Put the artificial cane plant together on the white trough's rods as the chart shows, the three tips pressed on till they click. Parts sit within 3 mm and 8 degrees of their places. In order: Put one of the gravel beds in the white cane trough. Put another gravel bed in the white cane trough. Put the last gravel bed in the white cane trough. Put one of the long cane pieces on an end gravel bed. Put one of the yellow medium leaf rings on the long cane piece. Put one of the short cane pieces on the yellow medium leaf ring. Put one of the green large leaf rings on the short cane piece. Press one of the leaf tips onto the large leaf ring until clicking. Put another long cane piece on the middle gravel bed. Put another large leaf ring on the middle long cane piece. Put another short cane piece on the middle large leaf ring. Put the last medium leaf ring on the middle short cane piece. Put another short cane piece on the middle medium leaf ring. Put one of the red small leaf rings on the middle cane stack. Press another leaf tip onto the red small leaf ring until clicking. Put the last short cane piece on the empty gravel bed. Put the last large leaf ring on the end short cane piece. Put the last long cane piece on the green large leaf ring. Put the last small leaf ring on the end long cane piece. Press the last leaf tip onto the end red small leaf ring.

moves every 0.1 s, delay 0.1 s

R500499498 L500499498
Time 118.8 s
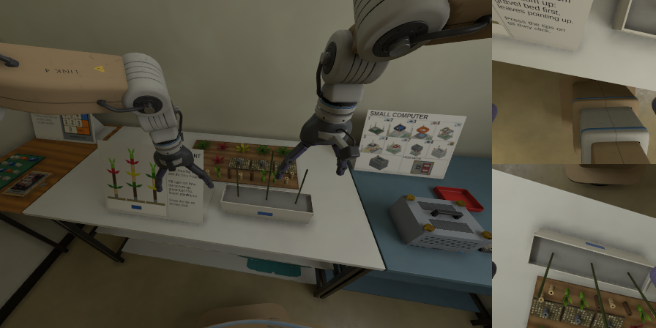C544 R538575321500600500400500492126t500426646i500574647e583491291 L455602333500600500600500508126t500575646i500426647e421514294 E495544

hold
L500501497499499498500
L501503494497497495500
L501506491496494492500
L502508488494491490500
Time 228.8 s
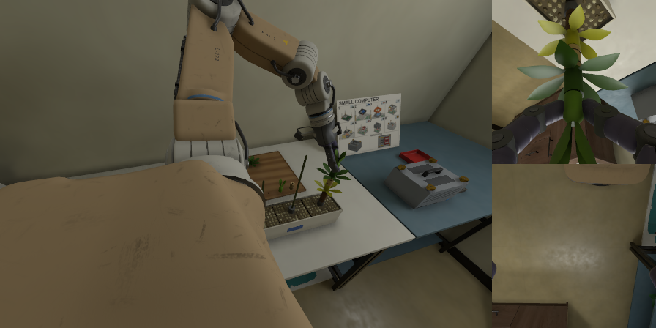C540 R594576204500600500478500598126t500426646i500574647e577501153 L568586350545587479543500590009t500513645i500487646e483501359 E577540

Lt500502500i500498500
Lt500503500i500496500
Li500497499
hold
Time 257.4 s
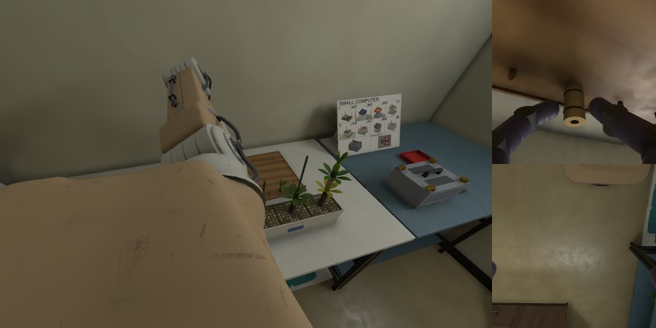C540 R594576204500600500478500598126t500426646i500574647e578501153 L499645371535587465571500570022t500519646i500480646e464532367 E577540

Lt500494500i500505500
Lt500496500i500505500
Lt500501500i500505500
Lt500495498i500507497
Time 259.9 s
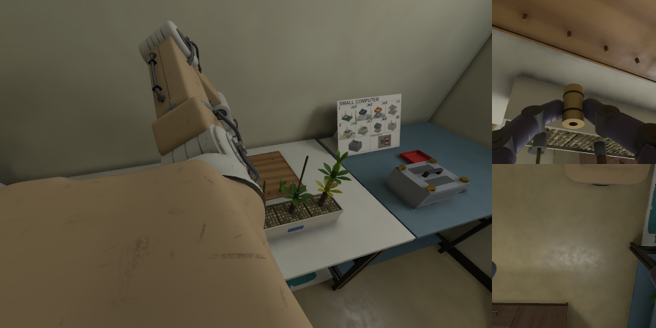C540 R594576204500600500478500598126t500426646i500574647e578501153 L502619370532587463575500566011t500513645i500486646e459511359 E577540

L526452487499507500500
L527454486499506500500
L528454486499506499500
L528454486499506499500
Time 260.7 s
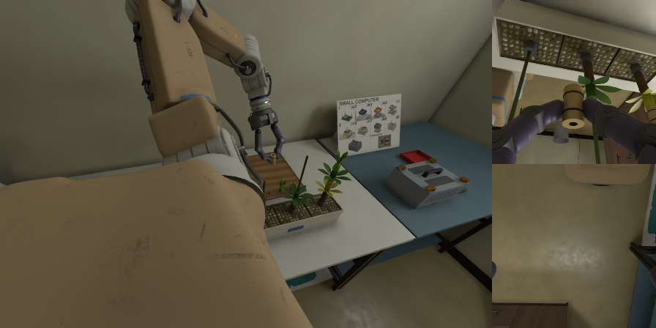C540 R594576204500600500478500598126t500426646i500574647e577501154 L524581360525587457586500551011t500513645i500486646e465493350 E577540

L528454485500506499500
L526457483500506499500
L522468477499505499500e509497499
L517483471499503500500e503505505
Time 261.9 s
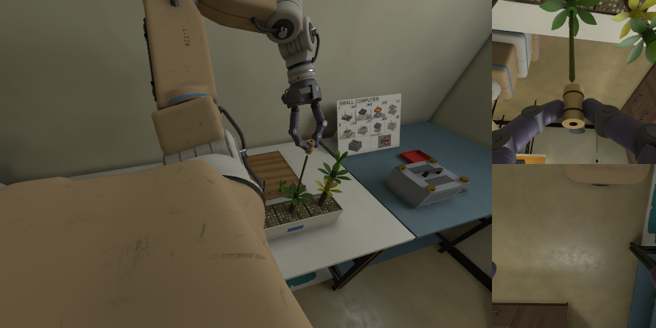C540 R594576204500600500478500598126t500426646i500574647e577501154 L541562344521587455591500542011t500513645i500486646e470490349 E577540

L499503498
L499504498
L499506499
L499508499
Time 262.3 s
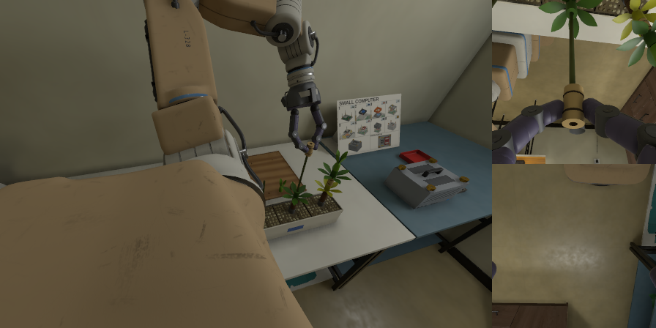C540 R594576204500600500478500598126t500426646i500574647e577501154 L541565344521587455591500542011t500513645i500486646e470491350 E577540

L499511499
L499516498
L499523499
L499529499
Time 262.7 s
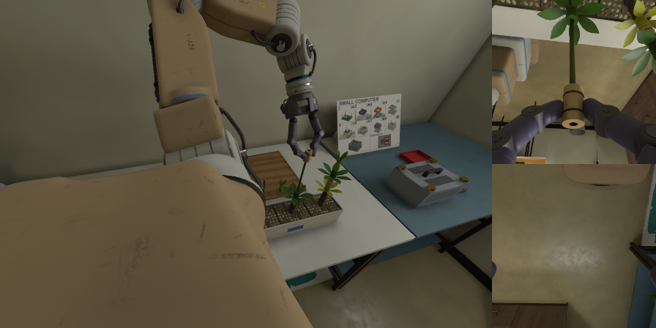C540 R594576204500600500478500598126t500426646i500574647e577501154 L541572344520587454591500541011t500513645i500486646e471494353 E577540

L499535499
L499541498
L499541499
L499537499
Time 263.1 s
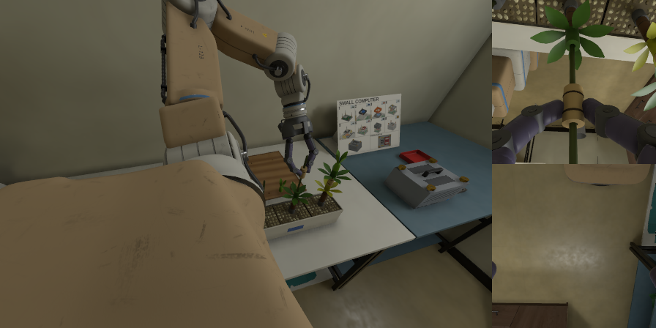C540 R594576204500600500478500598126t500426646i500574647e577501154 L541588343520587454591501541011t500513645i500486646e474501359 E577540

L499531498
L499524498
L499514499
L499508499
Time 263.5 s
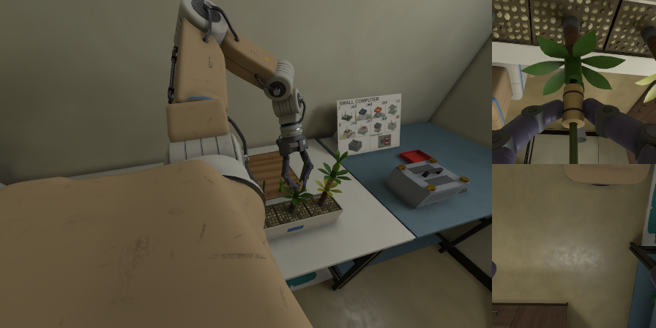C540 R594576204500600500478500598126t500426646i500574647e577501153 L541599343520587454591500541011t500513645i500486646e477507363 E577540

L499503499
hold
L499499499
hold
Lt500489496i500515494
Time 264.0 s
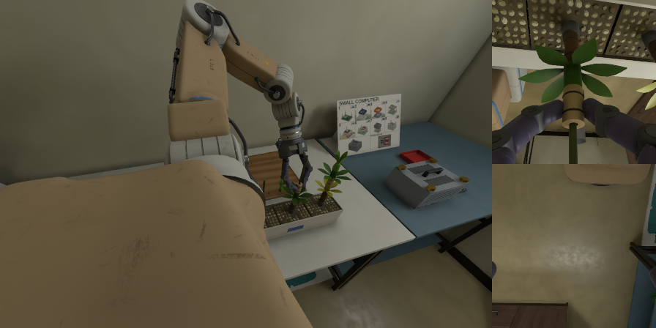C540 R594576204500600500478500598126t500426646i500574647e577501154 L541600344521587455591500542013t500514646i500485646e477508363 E577540

Lt500496499i500505499
Lt500501500i500499500
Lt500503500i500497500
Lt500503500i500497500
hold
Lt500502500
Lt500502500i500499500
L498497500t500505500i500496500
L496491506i500496500
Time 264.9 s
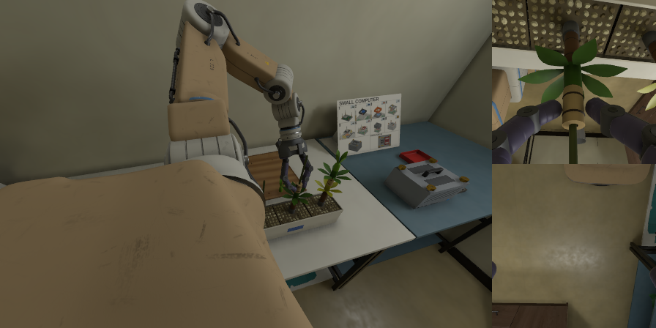C540 R594576204500600500478500598126t500426646i500574647e577501154 L540600344521587455591500542022t500520646i500481646e477508363 E577540

L492485514
L486482526
L480483535t500501500i500499500
L468494534500495500500
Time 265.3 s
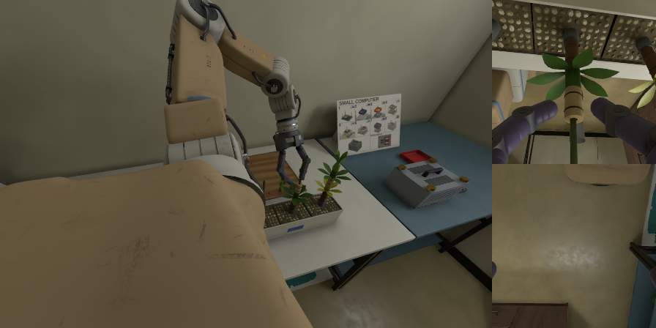C540 R594576204500600500478500598126t500426646i500574647e577501154 L536594354521587455591500542028t500523646i500478646e474504360 E577540

L456504529500488500500
L448510522500483500500
L445512517500481500500t500499500i500501500e465497486
L444513514501481501500i500500501e468497484
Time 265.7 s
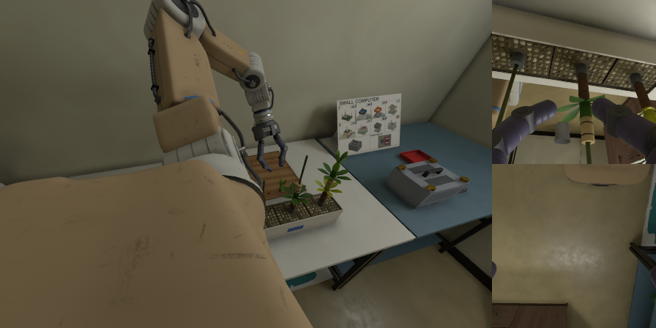C540 R594576204500600500478500598126t500426646i500574647e577501153 L519597364529586459582499557029t500523646i500478646e460503356 E577540

L443513514501480501500e470499483
L443514514500480501500e471503484
L443513514500480501500i500500499
L442513513500480501500i500500499
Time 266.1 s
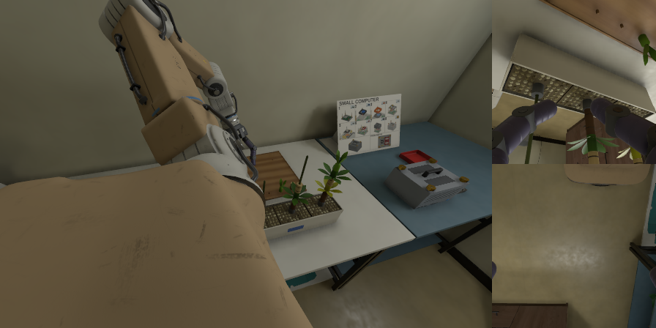C540 R594576204500600500478500598126t500426646i500574647e578501154 L497603371539586468563500578028t500522646i500478647e448504349 E577540

L442513511500479501500
L443513508500480501500
L442514505501480501500
L443514502501480500500
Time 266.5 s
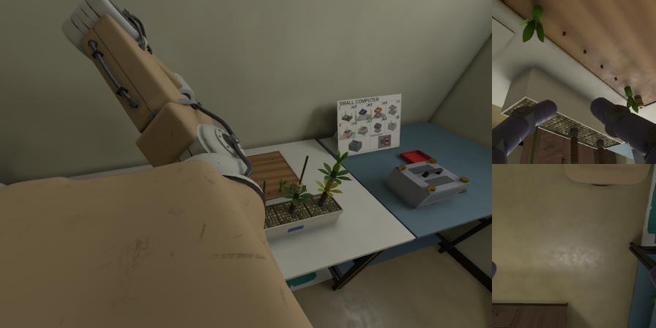C540 R594576204500600500478500598126t500426646i500574647e578501154 L471610376547586483535500594028t500522646i500478646e437508342 E577540

L442514499500479500500
L443514498500480501500
L442514496500480501500
L443514496500480501500
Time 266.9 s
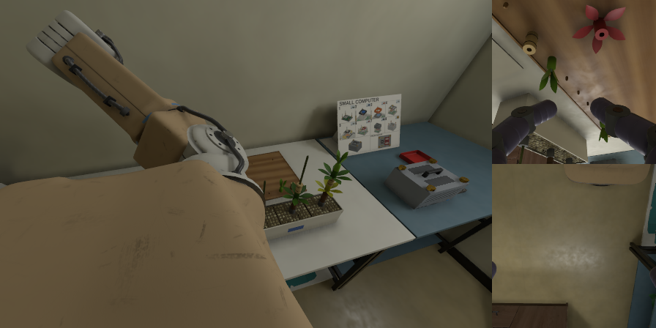C540 R595576204500600500478500598126t500426646i500574647e578501154 L450616377550586495509500600028t500522646i500478646e427515334 E577540

L445515496500481501500
L450518497501482501500
L457521498501484501500
L476523500500489501500e495522499
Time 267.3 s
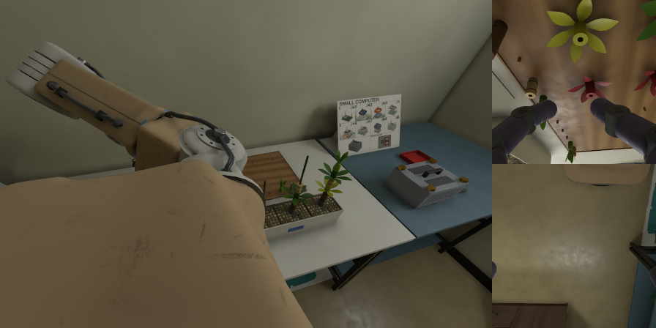C540 R595576204500600500478500598126t500426646i500574647e578501154 L427624376550586510480500598028t500522646i500478646e421526328 E577540

L493523501
L503514501500498501500
L502504500
hold
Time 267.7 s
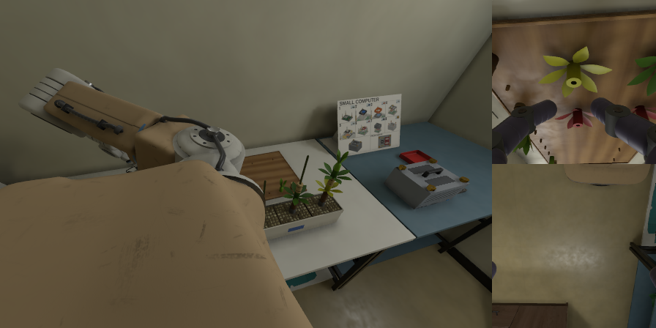C540 R595576204500600500478500598126t500426646i500574647e578501154 L425631377549587512475500597028t500522646i500478646e420530329 E577540

hold
L503505500
L507513501
L511520502
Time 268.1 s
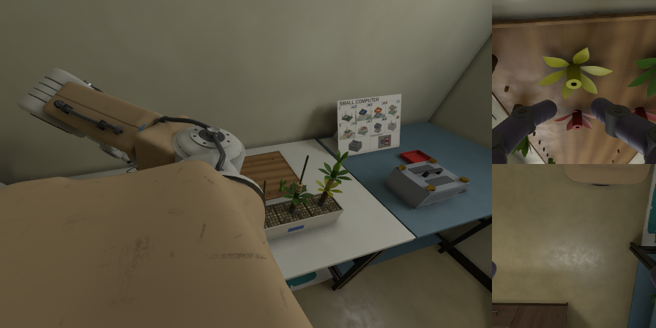C540 R595576204500600500478500598126t500426646i500574647e578501154 L426632377548587512475500597028t500522646i500478646e421532330 E577540

L512523503
L510522502t500496499i500506499
L506517501t500500501i500500501
L503511499t500495499i500508498
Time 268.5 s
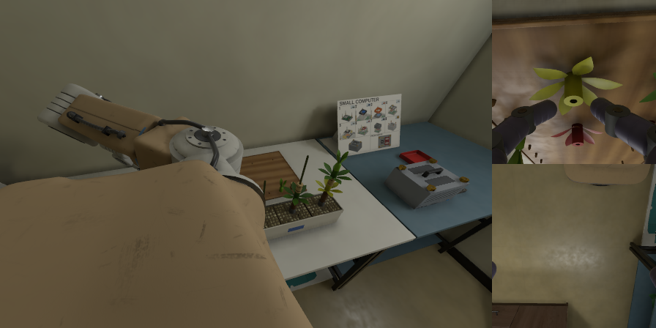C540 R595576204500600500478500598126t500426646i500574647e578501154 L431643378548587512475500597023t500520646i500480646e421539332 E577540

L501505499t500501500i500499500
L501501499t500501500i500499500
Li500497501
hold
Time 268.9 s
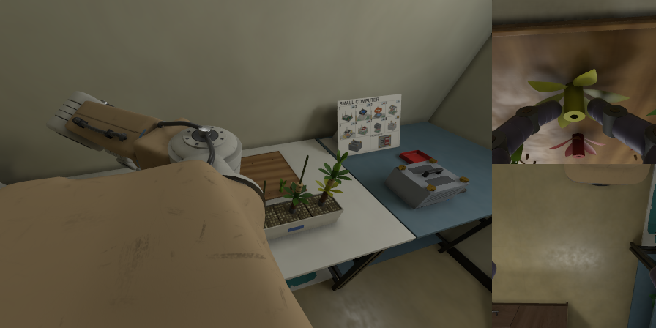C540 R595576204500600500478500598126t500426646i500574647e578501154 L431644378548587512475500597023t500521646i500481646e421541332 E577540

Lt500496500i500504500
hold
Lt500495500i500504500
Lt500496500i500504500
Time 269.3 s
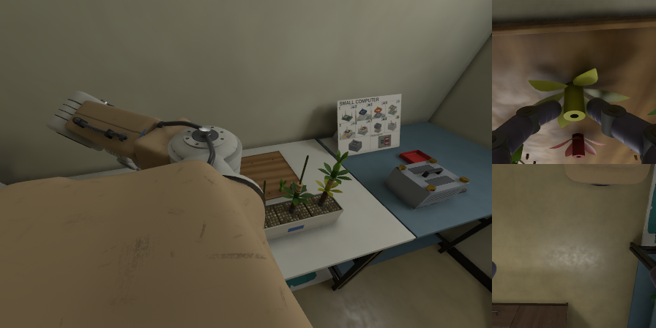C540 R595576204500600500478500598126t500426646i500574647e578501154 L431644378548587512475500597017t500517646i500483646e421541332 E577540

Lt500498500i500504500
Lt500497499i500505498
Lt500492496i500513494
Lt500486494i500520491
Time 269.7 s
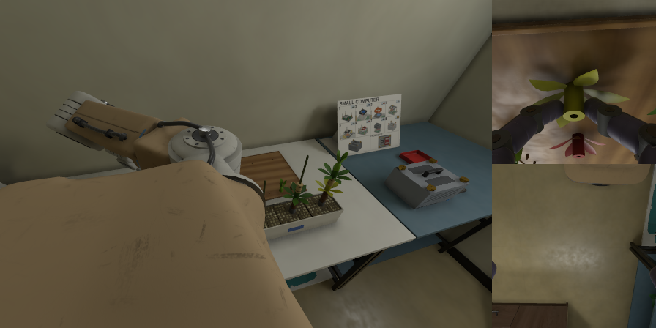C540 R595576204500600500478500598126t500426646i500574647e578501154 L431644378548587512475500597013t500515646i500486646e421541332 E577540

Lt500486493i500520491
L499497499t500486494
L499494499
L500489499t500486494
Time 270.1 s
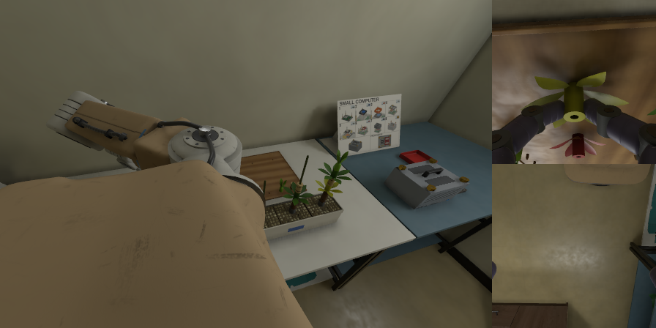C540 R595576204500600500478500598126t500426646i500574647e578501154 L431644378548587512475500597011t500514645i500487645e421540332 E577540

L500484499
L500481499
L499479499
L500481499
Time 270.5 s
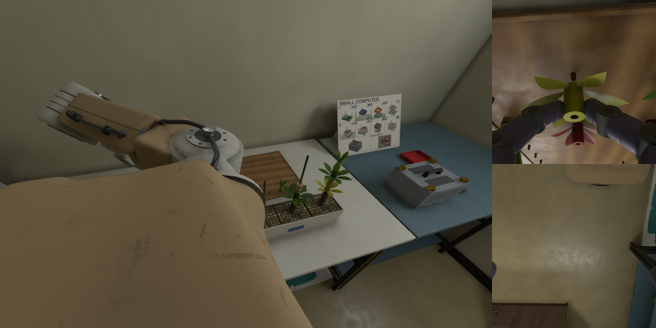C540 R595576204500600500478500598126t500426646i500574647e578501154 L431637378548587512475500597011t500514645i500487645e421534331 E577540

L500485499
hold
L500496499
hold
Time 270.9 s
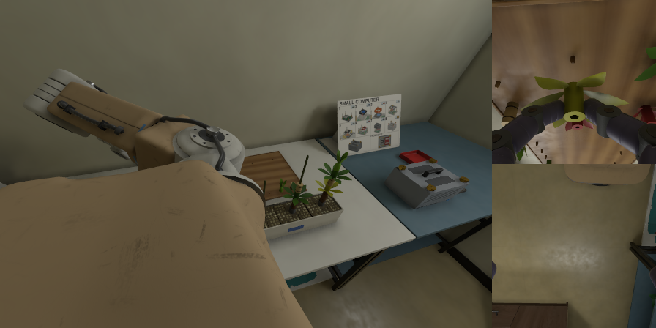C540 R595576204500600500478500598126t500426646i500574647e578501154 L431633378548587512475500597011t500514645i500487645e421531330 E577540

hold
hold
hold
L499499499
hold
L500499499
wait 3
L500488499500504500500
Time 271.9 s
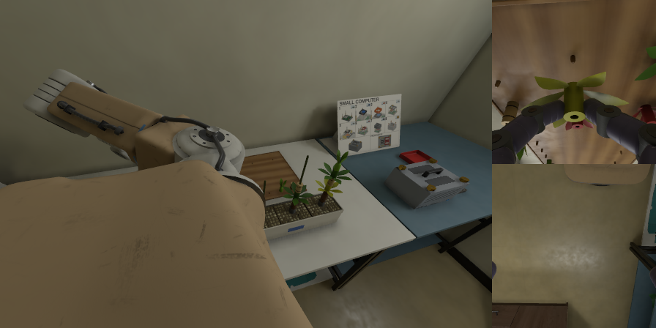C540 R595576204500600500478500598126t500426646i500574647e578501154 L431633378548587512475500597011t500514645i500487645e421531330 E577540

L503476499500508500500
L511465499500512500500
L520459498500516499500
L533460496500518499500
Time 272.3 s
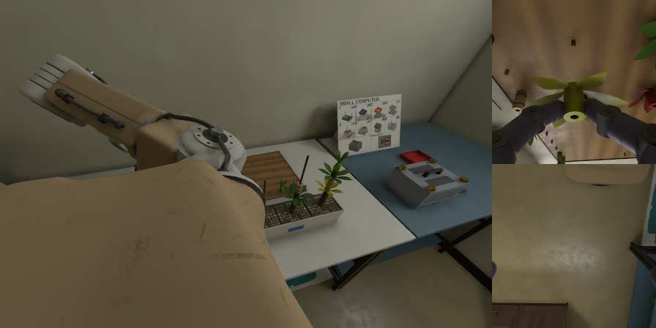C540 R595576204500600500478500598126t500426646i500574647e578501154 L434623378549587506487500599011t500514645i500487645e425520332 E577540

L543464495500518499500e517466506
L550468495500518499500e519469507
L550470495500518499500e520472508
L551470494500519499500e523474509
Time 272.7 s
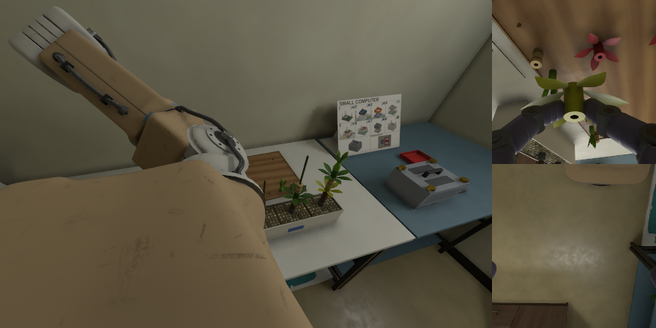C540 R595576204500600500478500598126t500426646i500574647e578501154 L455608376549587492516500599011t500514645i500487645e433506335 E577540

L550470494500518499500e523476508
L550470494500517499500e524479507
L551469494500518499500e524480507
L550470494499518499500
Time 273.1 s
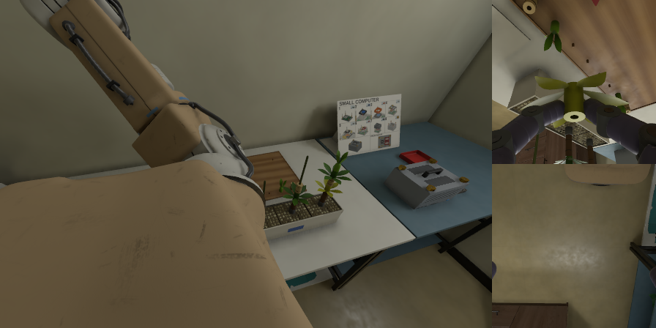C540 R595576204500600500478500598126t500426646i500574647e578501154 L476596373545587480541500591011t500514645i500487645e443496337 E577540

L551469495499518499500
L550471494500517499500
L550470494500518499500
L549470494500517499500
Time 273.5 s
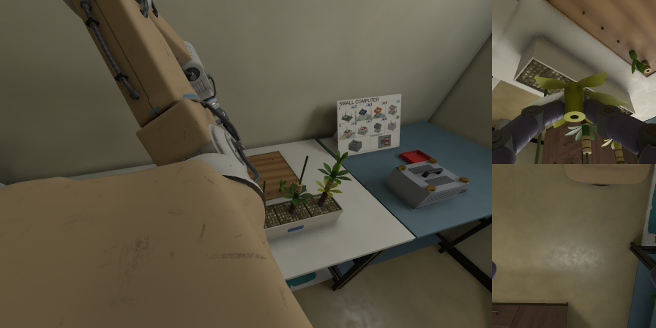C540 R594576204500600500478500598126t500426646i500574647e578501154 L497584370538587469563500578011t500514645i500487645e454490340 E577540

L550470494500517499500
L552470494500518499500
L551470494499518499500
L550470493499517499500
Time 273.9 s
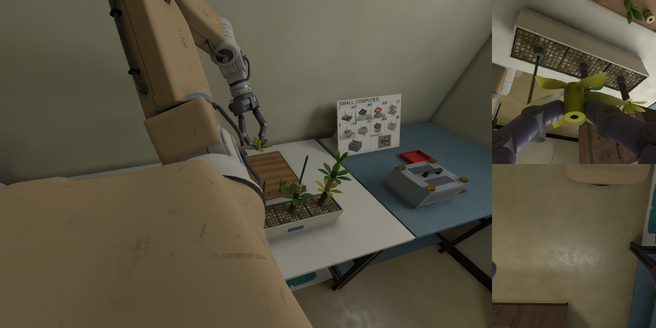C540 R594576204500600500478500598126t500426646i500574647e578501154 L515574368530587461579501562011t500514645i500487645e467486344 E577540

L549470490500518498500
L542473479500518498500
L535476466500518499500
L525484456500516499500
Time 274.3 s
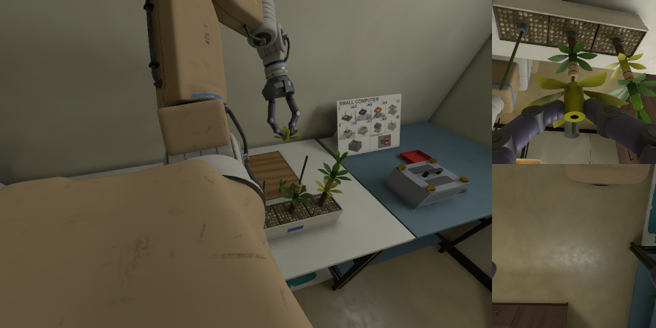C540 R594576204500600500478500598126t500426646i500574647e577501153 L535562360517587454593500536011t500514645i500487645e479483343 E577540

L515493454499512499500e499500500
L509499461499507499500e492506507
L505503473e492509509
L502503486e497506506
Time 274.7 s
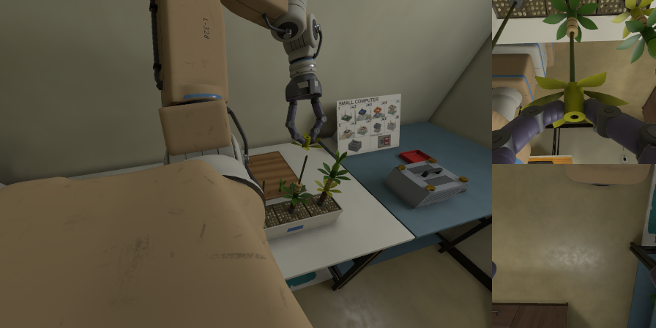C540 R594576204500600500478500598126t500426646i500574647e577501154 L540561346512587452597500525011t500514645i500487645e478484345 E577540

Le500503503
L499498498
hold
hold
hold
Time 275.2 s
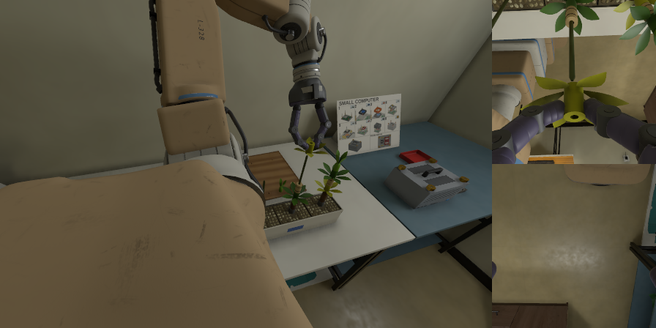C540 R594576204500600500478500598126t500426646i500574647e577501154 L541562343513587452597500525011t500514645i500487645e477485345 E577540

L499499498
L499501498e501504505
L499502498e500506507
L498504498e501506507
L499506498e502505506
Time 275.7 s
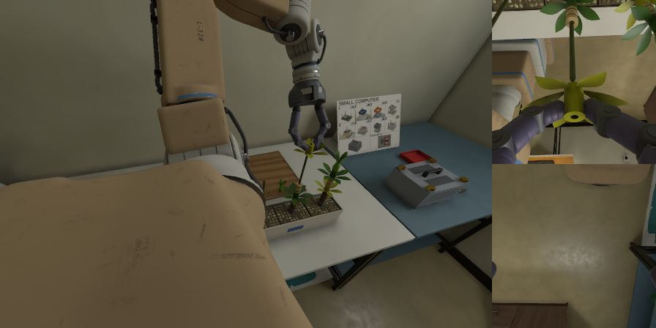C540 R594576204500600500478500598126t500426646i500574647e577501154 L540563343513586451597500525011t500514645i500487645e477486347 E577540

L499508498e502507508
L499512499e503510510
L499516499e503510511
L499523499
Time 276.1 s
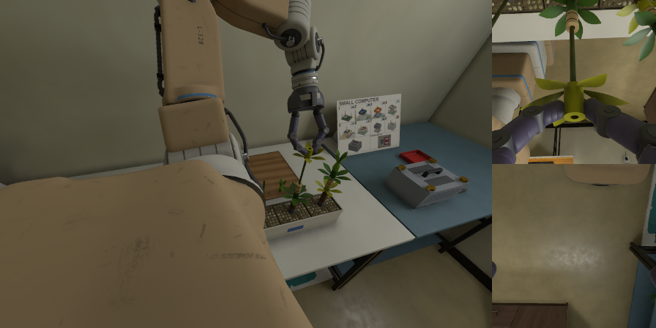C540 R594576204500600500478500598126t500426646i500574647e577501154 L540569343513586451597500525011t500514645i500487645e477490350 E577540

L499529498
L499535498
L499536498
L499532499
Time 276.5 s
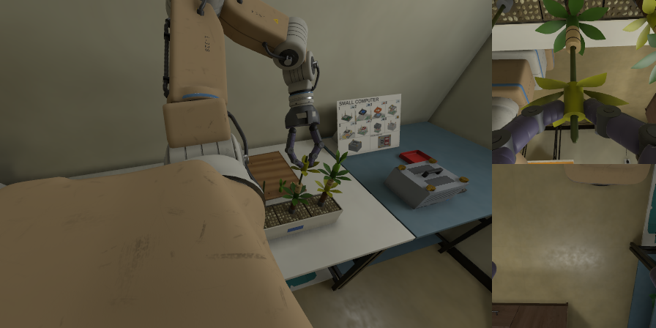C540 R594576204500600500478500598126t500426646i500574647e577501154 L541581343512586451597500525011t500514645i500487645e480496356 E577540

L499524498
L499516498
L499509498
L499504498
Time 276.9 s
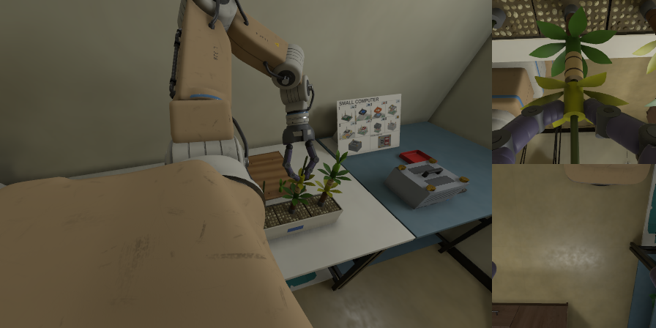C540 R594576204500600500478500598126t500426646i500574647e577501153 L540591343512586451597500525011t500514645i500487645e482500359 E577540

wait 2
Lt500489496i500514495
Lt500496499i500505499
Lt500501500i500499500
Lt500503500i500497500
hold
